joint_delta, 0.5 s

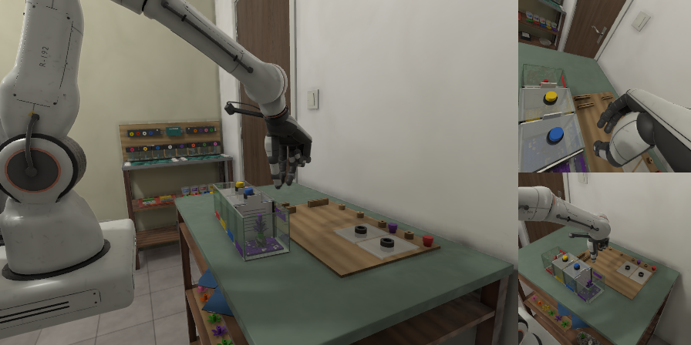R joints 0 7 117 34 39 -81, 591 107 172, -1 1 -100, 77 63 0, 27, tips 22 42 177, 34 90 178, 9 90 178, -14 57 94, -30 56 84. Torso joints 515. Base. Camera 229 -618 353, 37 91 -19, 92 -38 -4

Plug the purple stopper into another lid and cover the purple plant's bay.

R547664330497500501500t500500500i499500500m500500500r500500500l500500500 B500500500
